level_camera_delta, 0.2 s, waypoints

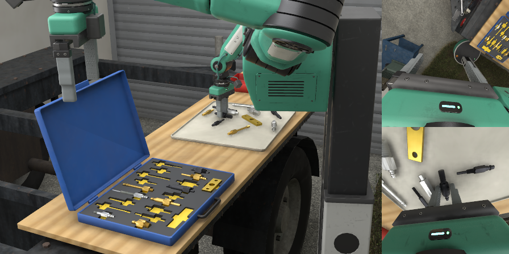R 99 806 2180, 0 100 0, -63 0 -78, 25. L -192 276 917, 0 100 0, 15 0 99, 110. Base. Camera 827, -1 37 93, 100 4 0

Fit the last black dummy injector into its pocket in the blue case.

R500500500500500500475 L500500500500500500500 B500500500
